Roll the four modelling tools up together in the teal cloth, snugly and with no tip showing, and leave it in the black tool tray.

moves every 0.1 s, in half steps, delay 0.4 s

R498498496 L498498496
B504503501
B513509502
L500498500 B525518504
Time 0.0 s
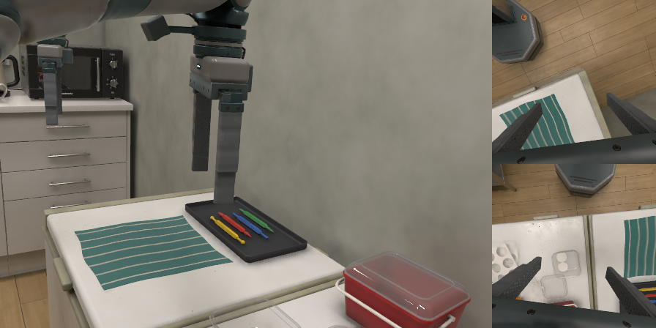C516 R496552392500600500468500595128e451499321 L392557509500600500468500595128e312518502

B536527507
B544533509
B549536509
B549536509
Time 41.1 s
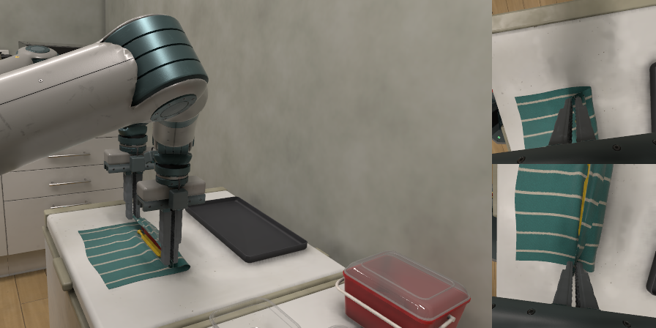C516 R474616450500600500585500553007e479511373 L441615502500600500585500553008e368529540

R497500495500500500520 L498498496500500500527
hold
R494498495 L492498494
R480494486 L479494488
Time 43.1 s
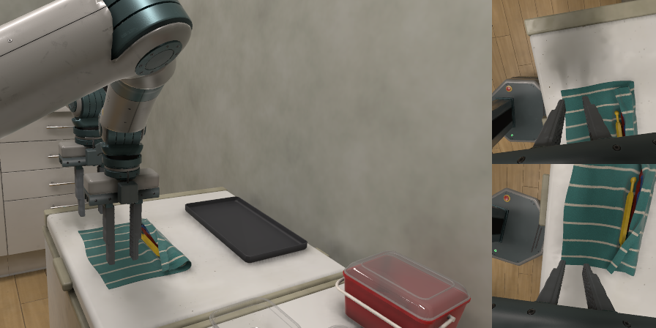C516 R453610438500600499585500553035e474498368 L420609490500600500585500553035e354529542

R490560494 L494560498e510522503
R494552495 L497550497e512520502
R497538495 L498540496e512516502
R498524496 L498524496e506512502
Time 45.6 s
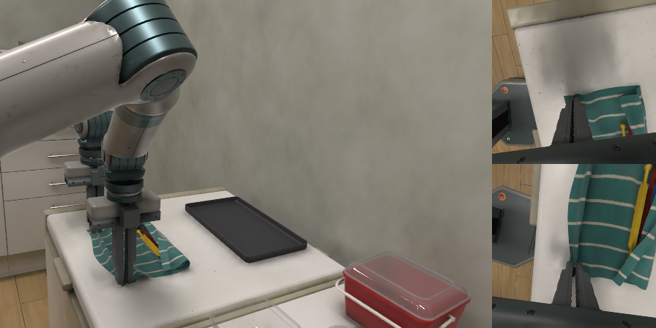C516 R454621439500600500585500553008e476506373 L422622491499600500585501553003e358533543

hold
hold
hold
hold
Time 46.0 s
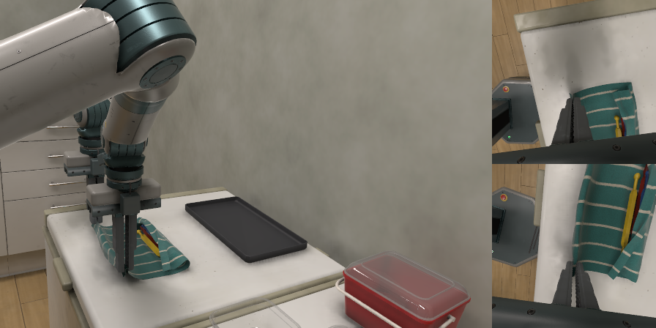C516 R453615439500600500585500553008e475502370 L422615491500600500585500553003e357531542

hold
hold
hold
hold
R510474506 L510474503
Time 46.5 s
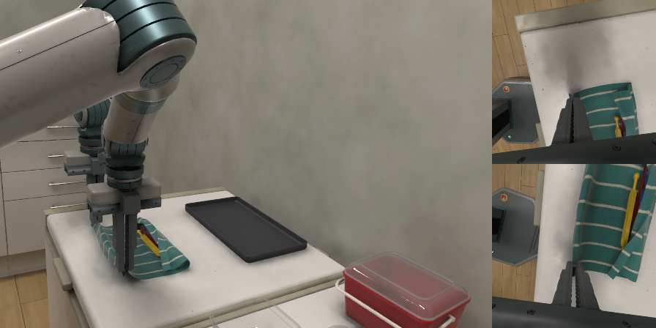C516 R454615439500600500585500553008e475502370 L422615491500600500585500553003e356531542

R524450515 L524448512e504474495
R542424528 L543422523e509462492
R554418535 L555416531e519460490
R569422542 L569422540e530466489
R579436549 L581436547e542472488
R588462554 L588462554e553480487
R593490557 L593490557e560490488
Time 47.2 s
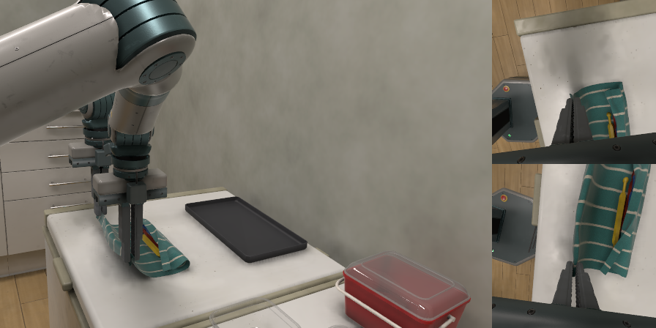C516 R457609442500600500585500553008e475501369 L425609493500600500585500553003e357528542

R591522556 L591522556e564502489
R584550552 L584550552e562516492
R572574542 L569574542e558528494
R554590532 L552590531e554536495
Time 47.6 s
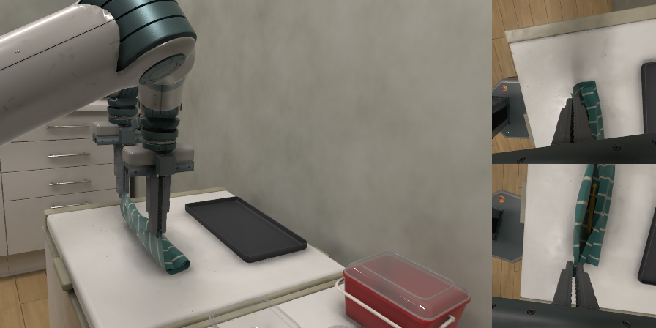C516 R469598450500600500585500553008e476502369 L438598501500600500585500553003e363522540

R531590516 L530590517e537538500
R510578506 L512578505e521534502
R501550498 L500550500
R497524497 L495524496
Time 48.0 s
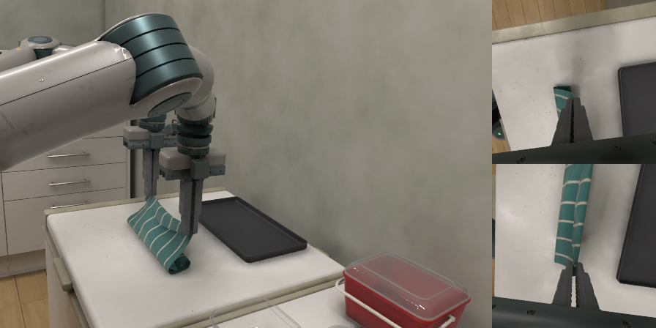C516 R484604459499600500585501553008e477513377 L452604510499600499585501553003e373524538

hold
hold
hold
hold
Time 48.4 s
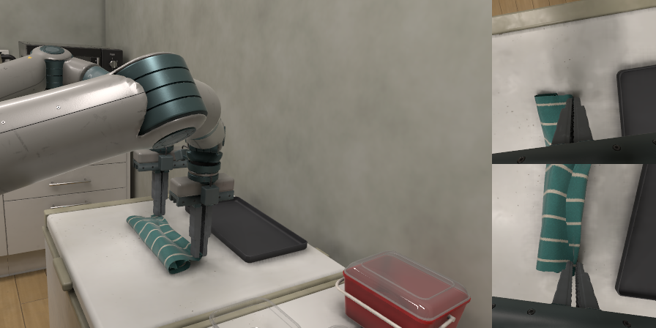C516 R488617461500600500585500553008e478522381 L456618512499600500585501553003e378529538

R500500497500500500515 L500500497500500500520
R500502497500500500523 L501500498500500500528
R501504498 L501502498
R503504500 L504504501
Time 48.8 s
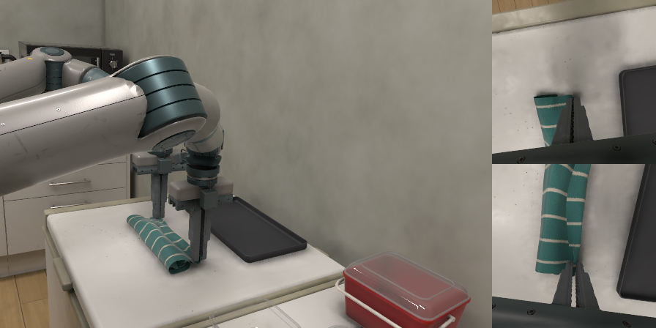C516 R488618461500600500585500553008e479522381 L456619512500600500585500553003e377529538

R510508506 L510508506
R519510511 L521512512
R533508520 L537510521
R545500527 L549500528
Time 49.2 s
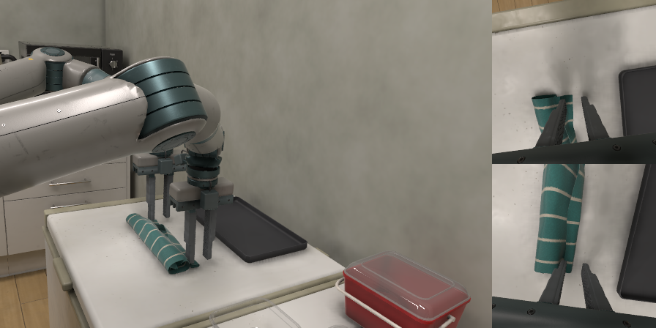C516 R488619461500600500585500553031e479523381 L456619512500600500585500553031e378530538

R545480527 L548470527
R537456518 L534440516501500498534e524476487
R521426497 L517420480e514462486
R509408468 L503420440e513458485
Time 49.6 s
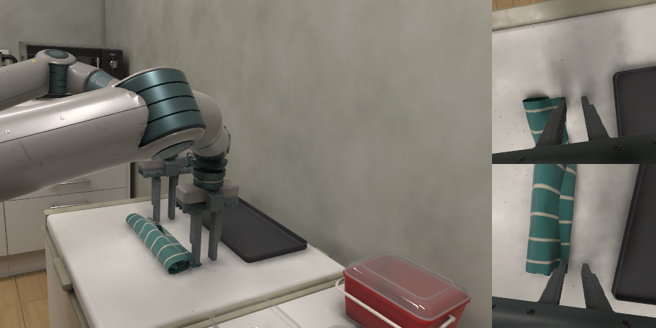C516 R491621463500600500585500553031e478526383 L459621514500600500585500553031e380531538

R500416429 L494442398500500500500e524464481
R496436400 L491466374e534472479
R494456380e533430389 L490486363e542476475
R492462373 L488494365e546480473
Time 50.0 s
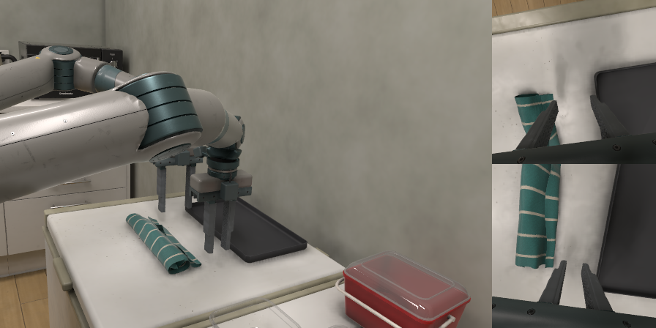C516 R498614466500600500585500553031e477527386 L466612517500600500585500553065e384528536

R492464373 L489496383e546484473
R491466377 L488496409e538486477
R493472397 L492496444e526494485
R495480420
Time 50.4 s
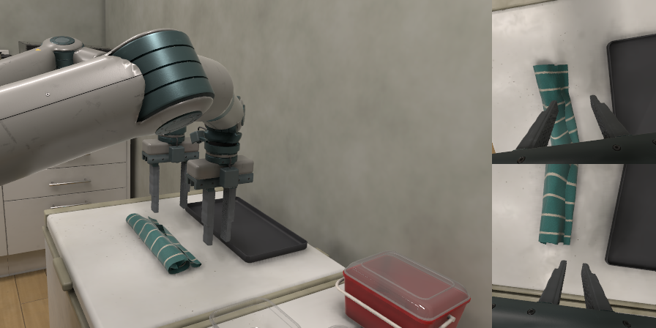C516 R498603451501600500585499553031e481515372 L465607497500600500585500553065e388522532

R496488452 L498498490
hold
hold
R498498496
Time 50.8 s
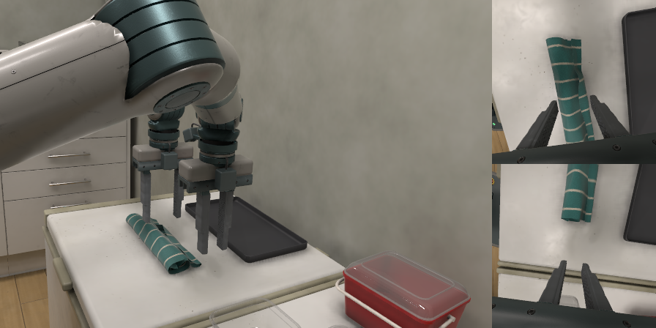C516 R496598432501600501585499553031e484505353 L463606483500600500585500553065e394519528

hold
hold
L495514488500498500475
L490530481501496498500
L488544480
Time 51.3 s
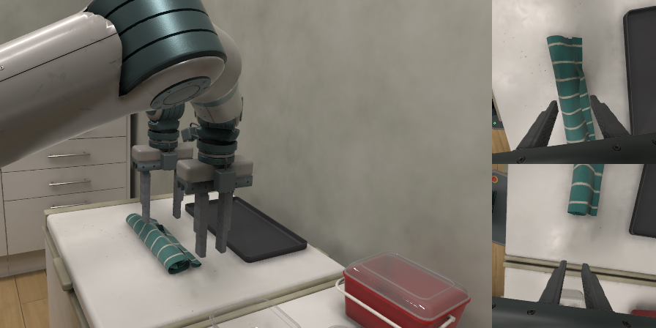C516 R496597428500600500585500553031e485503347 L463606482500600500585500553065e394519528

L493546486
L496542492
L498536496
L497522497
L498512499500500500488
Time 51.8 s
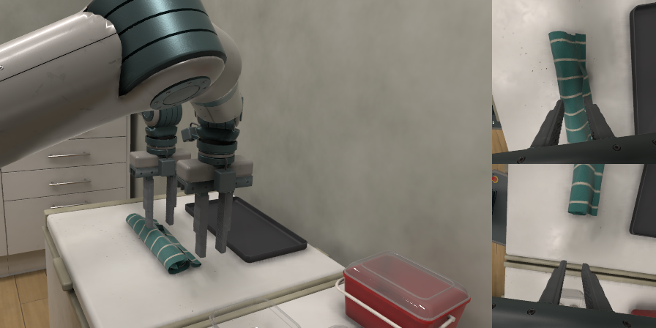C516 R496597428500600500585500553031e485503347 L462611480500600500584500554040e396521528

hold
L498500499500500500490
L497498500500500500490
L497498500500500500490
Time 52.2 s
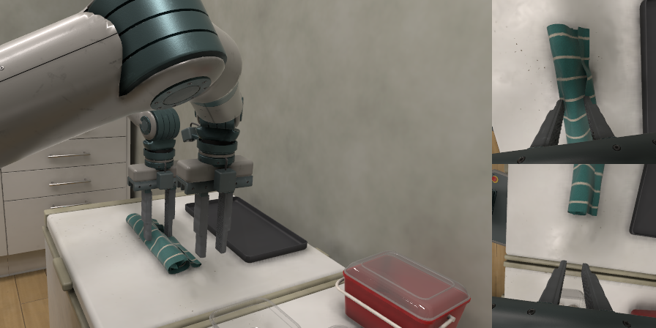C516 R496597428500600500585500553031e485503347 L462617480500600500584500554040e397524529

L497498500500500500490
L498500499500500500490
L498500499500500500490
L498500499500500500491
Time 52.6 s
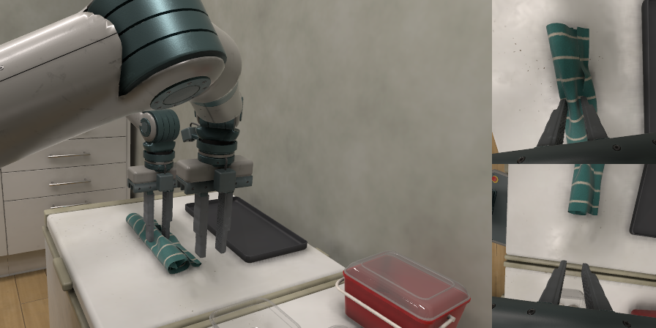C516 R496597428500600500585500553031e485503347 L462618480500600500584500554022e397525529

hold
hold
hold
hold
L498480499e502486494
